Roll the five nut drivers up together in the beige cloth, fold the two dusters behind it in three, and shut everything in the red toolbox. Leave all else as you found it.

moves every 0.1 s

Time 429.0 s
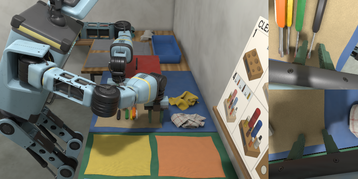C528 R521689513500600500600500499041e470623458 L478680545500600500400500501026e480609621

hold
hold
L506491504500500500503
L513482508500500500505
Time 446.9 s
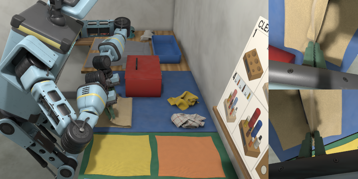C528 R470684514529596500596471499007e444651441 L472682560529596500404529501002e479606630

R500501500
hold
hold
R500501500500500500505 L500501500500500499510
R500503500500500500521 L500503500500500499526
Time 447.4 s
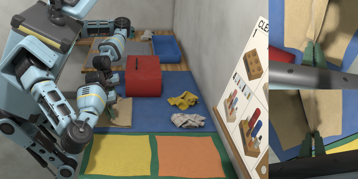C528 R470684514529596500596471499010e444652441 L472682560529596500404529501011e479606630

L499503500500500500500
R500502500 L500502500
hold
hold
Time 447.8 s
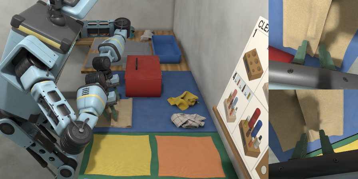C528 R470685514529596500596471499028e443652441 L472683560529596500404529501028e479607630

hold
R503489499500501504500 L501489500500500503508
R507479497500501508500 L502479499500500506519
R515475489499497510500 L506477495500500508500
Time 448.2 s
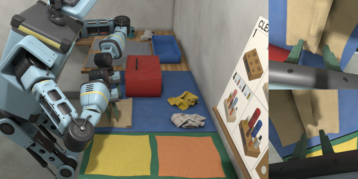C528 R471680513523597500597477498028e446650441 L472679560525597500403525501045e479604631

R521477479499492510500 L508481491500500509513
R525480471499488508500e500471481 L508484486500500509500
R527482468498485507500e499465477 L509487484500500508510
R528483467498484506500e498467481 L509490484500500507500
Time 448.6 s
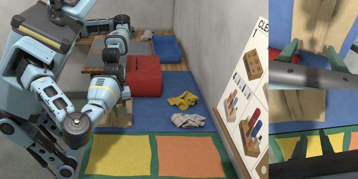C528 R482670500510600501598490517028e447638434 L476671554511599500401511501068e479602630

R529484466498484506500e497472484 L510491485500500506510
R530485466498483505500e498478489 L509494484500500506500
R530486467498483504500 L508496484500500505509
R530487469498482503500 L506497485500500504500
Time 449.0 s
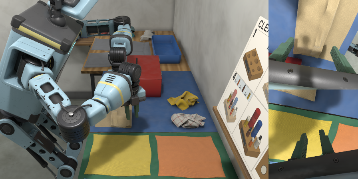C528 R494665488503600501592497538028e446628429 L480669548504600500400504501087e480602624

R530488470499482503500e503481497 L506499486500500503508
R530489472499482502500e505480499 L505501486500500502500
R530489474499482500500 L504502486500500501507
R529491477499483500500 L502503486
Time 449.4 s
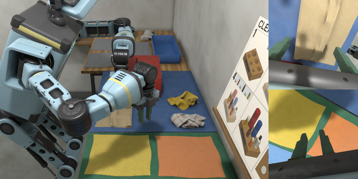C528 R506660475500600501579500561028e448621429 L482669542500600500400500501102e480603618

R527492479499484500500 L502503487500500500505
R524493481499485500500 L502503490
R520494484500487500500 L502503491500500500503
R517495487500490499500 L501503493
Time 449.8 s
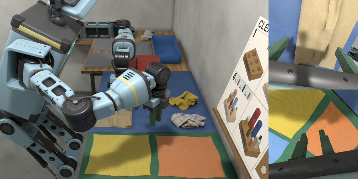C528 R517656466499600501562500578028e452619431 L483670537500600500400500501110e480605613

R514496490499492499500 L501502494
R508498494
L500501499
R500500500500500500500
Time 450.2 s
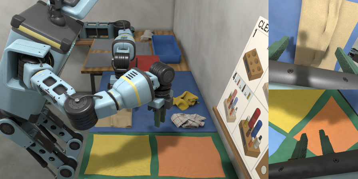C528 R520656464500600500558500581028e453618433 L483671536500600500400500501110e480605612

L500500500
R500499500 L500500500
R500493500 L500504499
R500486500e501489499 L499508498
R500480500e500483498 L498512497
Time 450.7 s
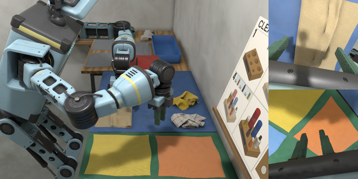C528 R520654464500600500558500581028e453616433 L483672535500600500400500501110e480606611

R499476499e500480498 L497514496
R499474500e502478500 L497516496
R500474500e502478501 L498516496
R500473500e501478501 L499516497
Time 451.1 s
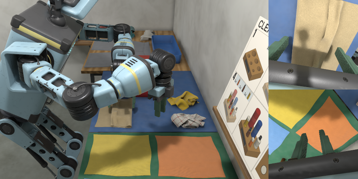C528 R520642464500600500558500581028e454607432 L481679534500600500400500501110e479610609

R500474500e501479502 L499516499
R500476500e502480503 L499514499
R500478500e500480502 L500512499
R500483499e500483501 L500511500
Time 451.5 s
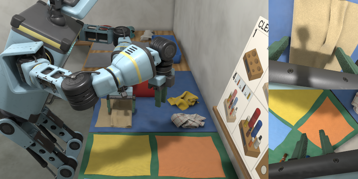C528 R520632464500600500558500582028e454598433 L481685533500600501400500501110e479613608

R500484500e498484502 L500508500
R500488500e499486502 L500507500
R500490500e500489502 L500505500
R500495499
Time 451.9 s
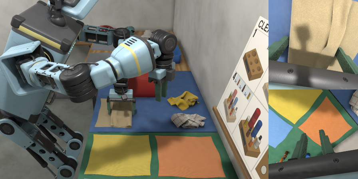C528 R520626464500600500558499582028e453592434 L481688533500600501400500501110e479615608

hold
R500500500
hold
L500500500500500500493
L501500500
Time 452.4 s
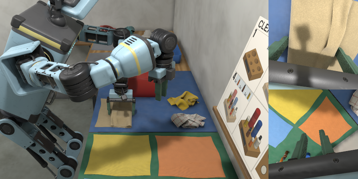C528 R520626464500600501558499582028e453592434 L481688533500600500400500501110e479615608

hold
hold
L500500500500500500490
L501500500500500500490
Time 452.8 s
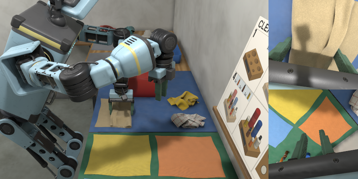C528 R520626464500600501558499582028e453592434 L481688533500600500400500501095e479615608

L503500500500500500494
L504500500
L504500500500500500495
L503500500
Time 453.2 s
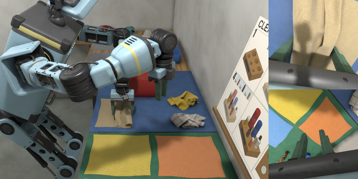C528 R520626464500600501558499582028e453592434 L483688533500600500400500501084e479615607

L503500500500500500494
L504500500
L504500500500500500494
L504500500
